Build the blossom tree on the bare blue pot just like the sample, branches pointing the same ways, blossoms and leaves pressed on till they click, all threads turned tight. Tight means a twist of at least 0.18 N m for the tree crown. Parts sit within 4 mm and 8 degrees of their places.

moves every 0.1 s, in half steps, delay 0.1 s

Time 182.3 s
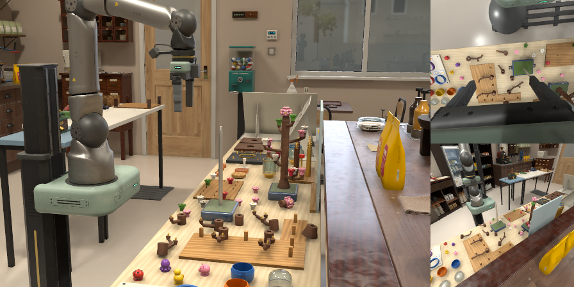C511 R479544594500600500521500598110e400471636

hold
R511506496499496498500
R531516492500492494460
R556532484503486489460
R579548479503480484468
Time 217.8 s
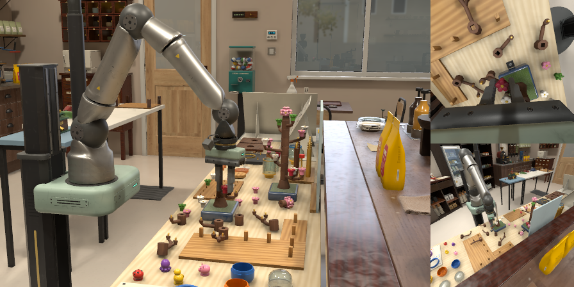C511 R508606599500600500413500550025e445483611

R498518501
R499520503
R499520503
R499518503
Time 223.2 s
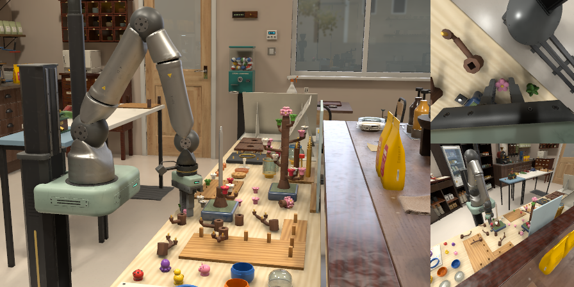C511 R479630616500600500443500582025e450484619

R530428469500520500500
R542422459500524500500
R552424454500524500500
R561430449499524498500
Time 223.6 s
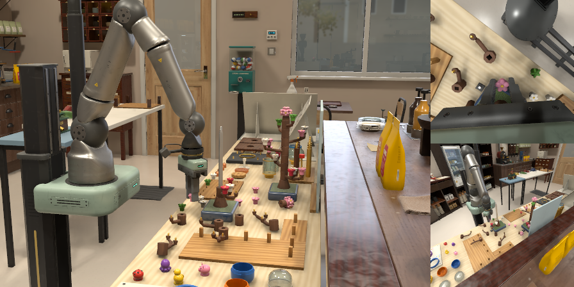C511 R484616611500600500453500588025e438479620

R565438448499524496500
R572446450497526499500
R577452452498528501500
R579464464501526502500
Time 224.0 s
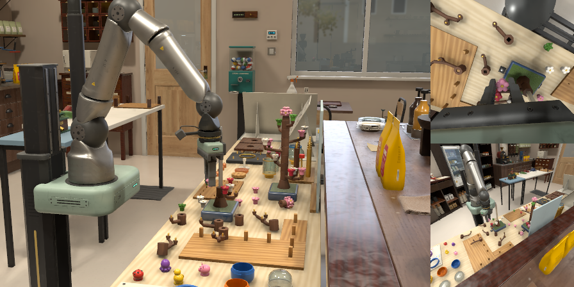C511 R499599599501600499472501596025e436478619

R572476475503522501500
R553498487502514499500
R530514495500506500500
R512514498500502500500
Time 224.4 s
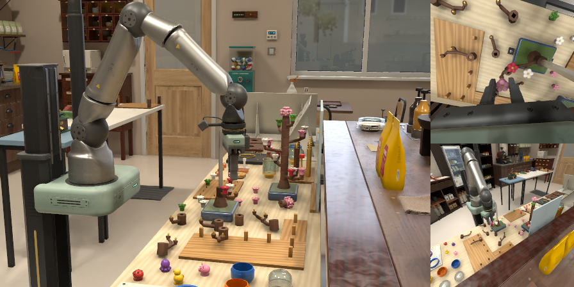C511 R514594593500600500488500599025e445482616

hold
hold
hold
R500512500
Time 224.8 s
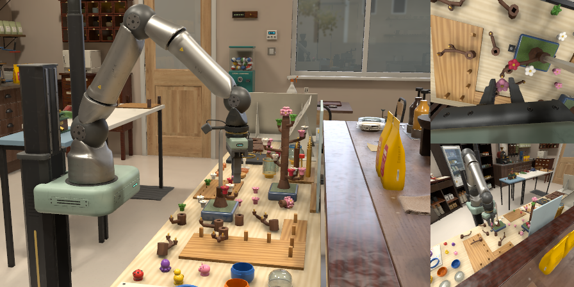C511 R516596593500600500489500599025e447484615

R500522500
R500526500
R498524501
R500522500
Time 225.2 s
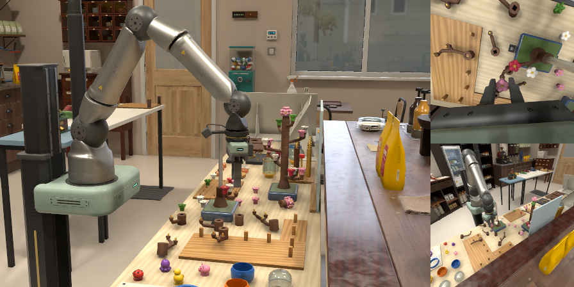C511 R516600593500600500489500599025e449485615

R500520500
R500518500
R500518500
R501520502
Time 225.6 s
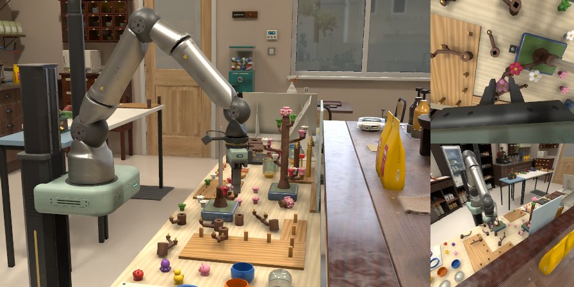C511 R516604593500600500489500599025e451486614

R499520503
R499520503
R497518503
R497508503
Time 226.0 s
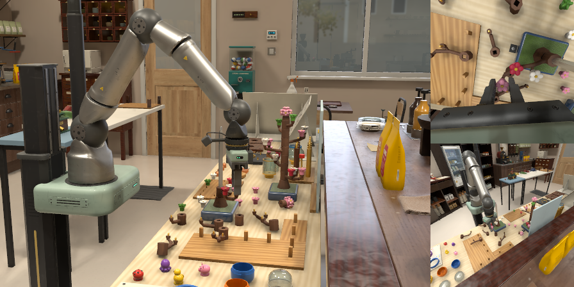C511 R516605593500600500489500599025e452487613

R497498503
R499488503
R499484503
R501486502
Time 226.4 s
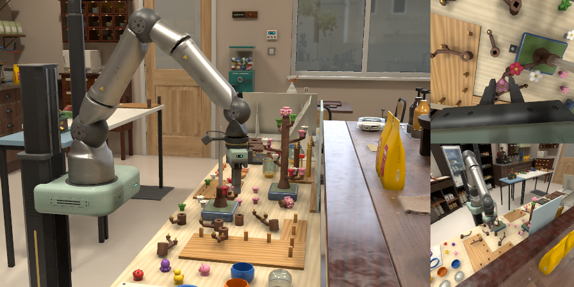C511 R516604593500600500489500599025e450486614

hold
hold
R498500501
hold
R500506500
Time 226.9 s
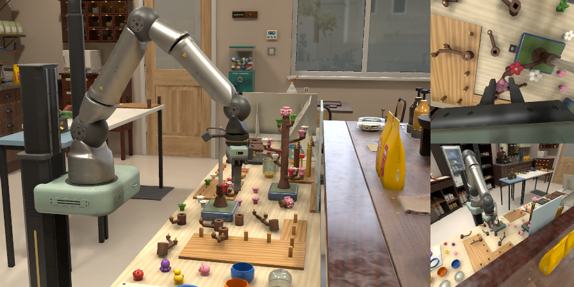C511 R516602593500600500489500599025e450485614

R500512500500500500510
R501510502500500500509
hold
hold
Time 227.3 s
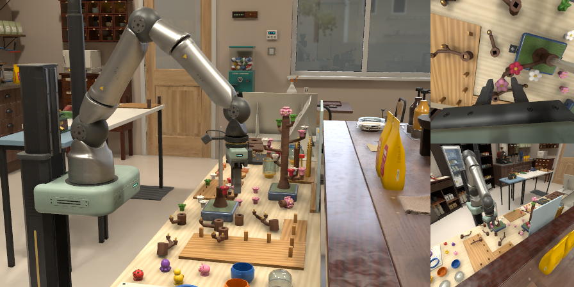C511 R516604593500600499489501599035e450486614

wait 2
R499498498
R499482498
R500468500
R508466504499494504500
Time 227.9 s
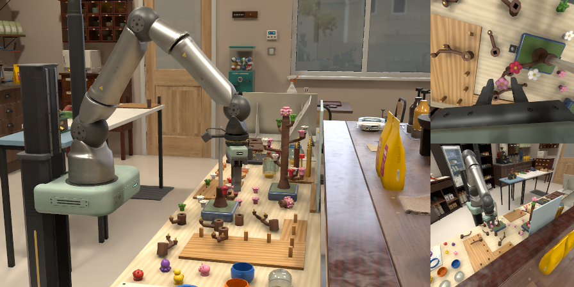C511 R516601593500600500489500599034e450485614

R514476506497488509510
R524494509492480515500
R529506512490474520500
R533514511486474521500
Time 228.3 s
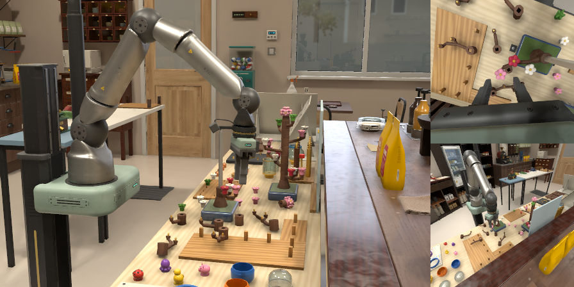C511 R520597594492600495478503597044e451486616

R532516509484474522500
R532516507484472522500
R533518504483474520500
R530518503481474521500
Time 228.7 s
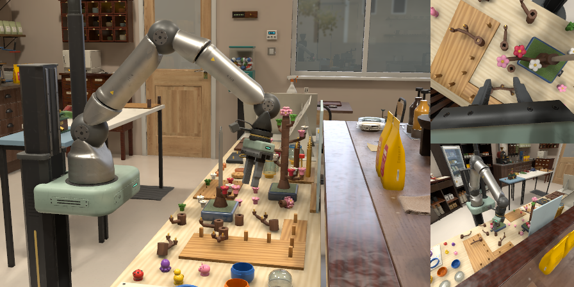C511 R527601596478596481457508590044e463494619

R530516501479474521500
R527516500479476521500
R525514498479478519500
R525514498479476519500
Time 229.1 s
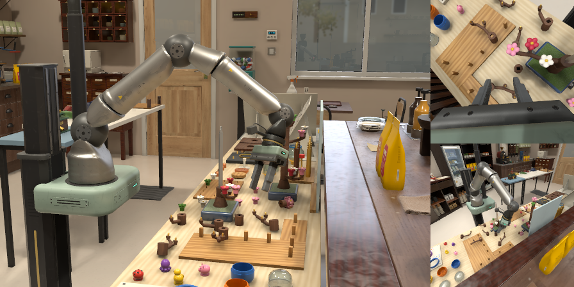C511 R533604596468587462440513579044e474504625

R524512497479476519500
R523510495477478520500
R523510495476476518500
R524512497476476516500
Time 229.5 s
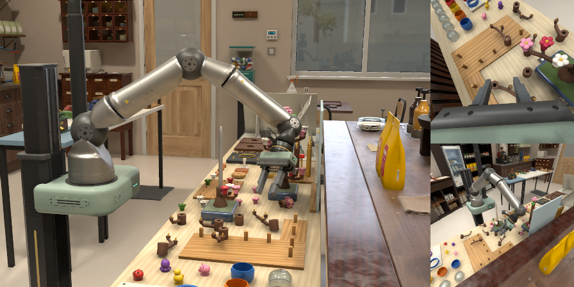C511 R539606596465573442425514564044e482514632

R521512493474478517500
R520516491473478515500
R517518488477478514500
R513524488482484510500
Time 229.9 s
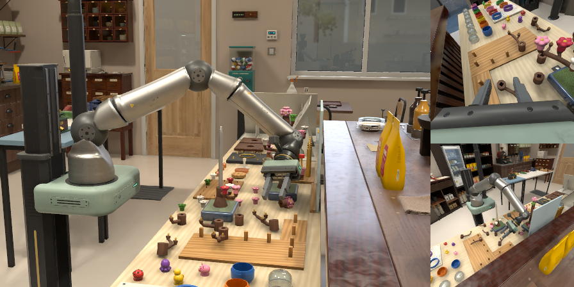C511 R543610594469556424413515547044e487524639

R506526486489490506500
R501516491
R499504496497498499500
hold
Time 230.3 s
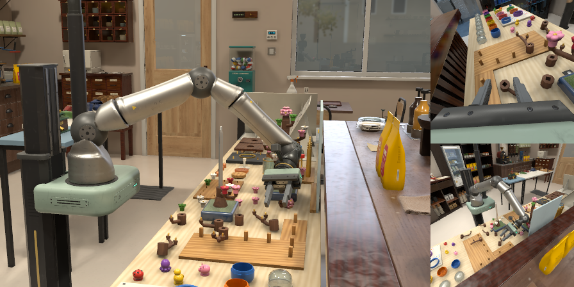C511 R545613592472550418410515540044e490529642

R500500500500500500500
R499502498
R497516490499500498500
R494532481499500496500
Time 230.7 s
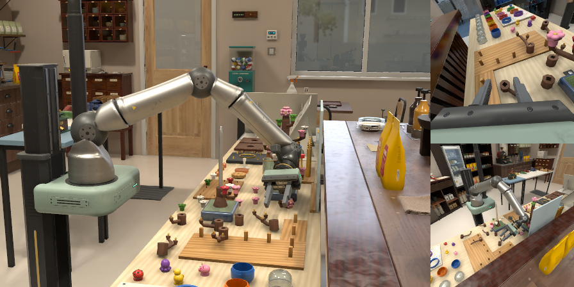C511 R544614591472550418410516540044e490529642

R491542473
R490544476
R492536482
R496524489
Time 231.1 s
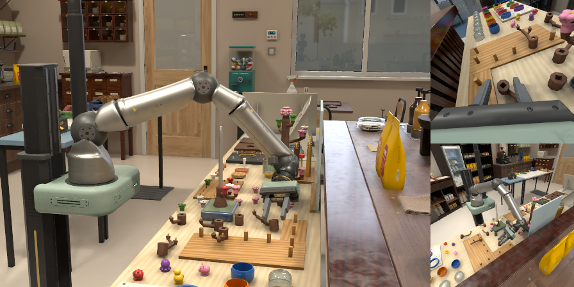C511 R543623586473549417410517540044e491533640

R498510494
hold
hold
R500500500500500500460
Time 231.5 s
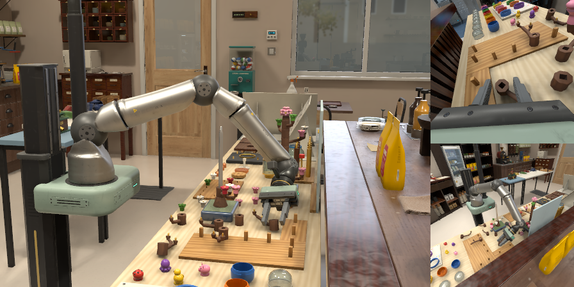C511 R542625585473549417410517540044e492535640

R500502500500500500460
R500502500500500500465
hold
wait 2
R502486506
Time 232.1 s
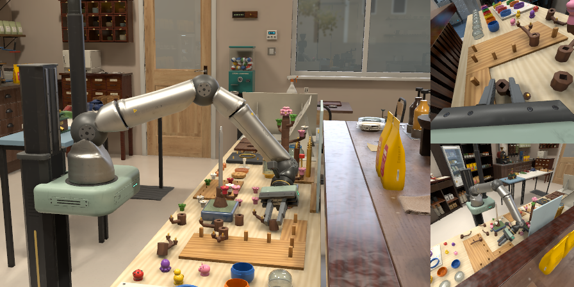C511 R542625585473549417410517540027e492535640

R504466511
R500442521502500499500
R496424528503500501500
R489410531503500503500
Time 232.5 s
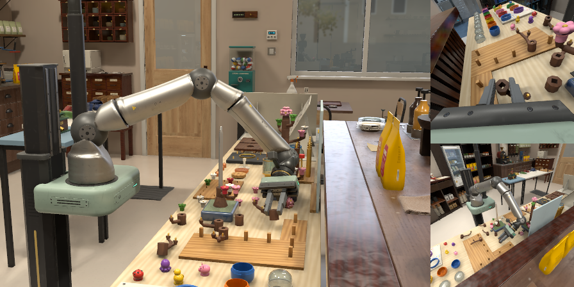C511 R542616588473550418410517540027e490530641

R479406528505500503500
R472406524508500504500
R467408523508500504500
R466410524507500502500
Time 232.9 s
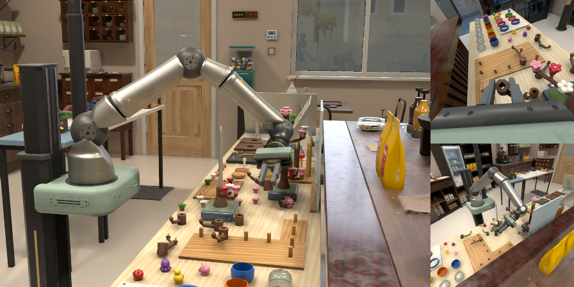C511 R537596594472553420409513540027e481514642

R462410527507500502500
R461412529507498502500
R460416532508498499500
R458418534508498499500
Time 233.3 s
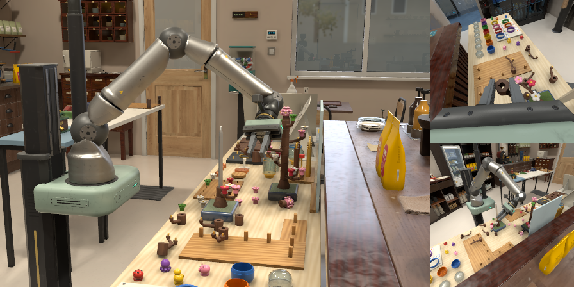C511 R529576600473558423409510539027e469498642

R453420536506498500500
R446426540506500500500
R440432542507502502500
R434444544508506506500
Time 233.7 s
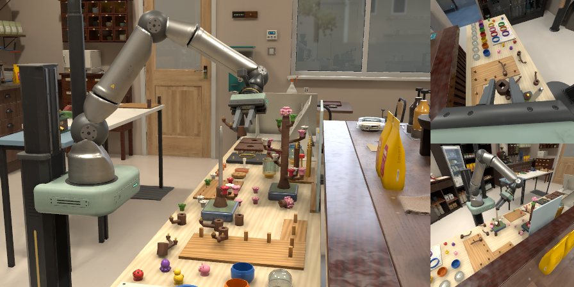C511 R519561608475561425408509538027e453486642

R434458542507510510500
R448480533507510508500
R467498521504508507500
R484504509
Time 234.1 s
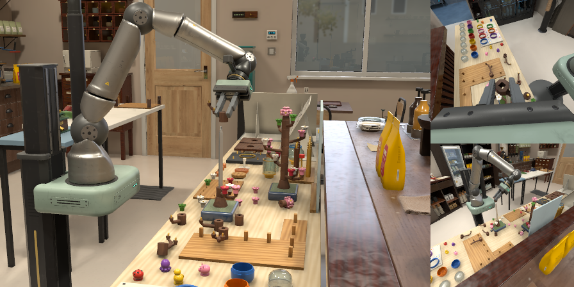C511 R505552617467564431410502544027e442480642

R497502503501502502500
hold
hold
R500512500501500497505
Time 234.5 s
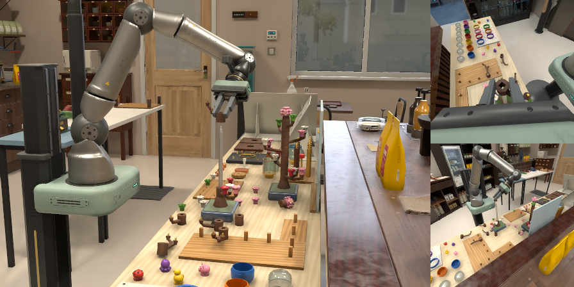C511 R504552618465564432411500545027e442480642

R500524500
R500528500
R500530500500498500500
R500530500
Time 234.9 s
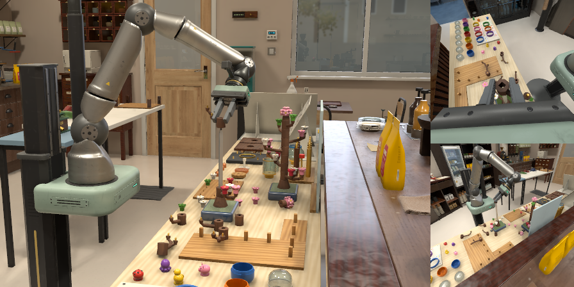C511 R504557617466565432411501545027e443480642

R501530502
R503534501
R501540502
R501558502
